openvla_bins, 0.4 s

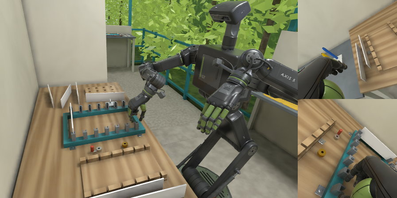R -63 103 959, -5 89 46, -94 12 -33, 15, tips 15 25 125, 15 68 125, 7 42 72, -10 40 66, -22 39 59. L 210 76 632, -6 90 43, 80 -22 56, 96, tips 15 12 123, 21 -106 124, 4 -106 125, -13 -107 122, -28 -104 102. Base. Camera 1434, 7 -90 -43

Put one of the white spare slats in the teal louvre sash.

131 101 115 128 128 128 39 128 128 128 128 128 128 127 129 128 128 128 128 128 128 128 128 128 128 128 128 128 255 128 128 128 128 128 128 128 128 128 128 128 128 128 128 128 128 128 128
